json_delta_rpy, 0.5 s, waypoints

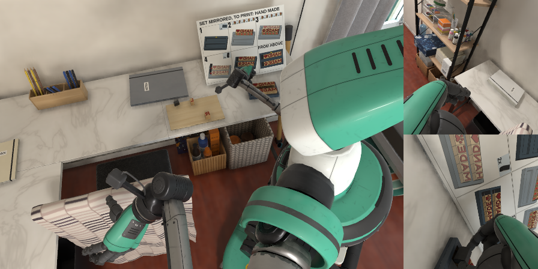R 419 -484 45, -44 -40 -81, 61 -79 6, 10, tips 17 30 124, 15 64 125, 6 45 62, -10 43 56, -22 42 51. L 410 394 378, 80 6 -60, 23 -95 22, 96, tips 15 12 123, 21 -106 124, 4 -106 125, -13 -107 122, -28 -104 102. Base. Camera 91 424 981, 33 -47 -81, -86 -51 -5

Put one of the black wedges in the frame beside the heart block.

{"right": {"position": {"x": -0.6, "y": -1.0, "z": 0.4}, "rotation": {"roll": 3.2, "pitch": 1.8, "yaw": 2.3}, "grip": 0.00, "thumb": {"thumb_x": 0.0, "thumb_y": 10.0, "thumb_z": -2.0}, "index": {"index_x": 1.7, "index_y": -11.7, "index_z": -3.4}, "middle": {"middle_x": -0.1, "middle_y": 0.1, "middle_z": 0.0}, "ring": {"ring_x": -0.1, "ring_y": 0.3, "ring_z": -0.2}, "little": {"little_x": 0.5, "little_y": -0.3, "little_z": 0.4}}, "left": {"position": {"x": -0.1, "y": 0.2, "z": -0.1}}, "base": {"forward": 0.0, "left": 0.1, "turn_left": 0.0}}
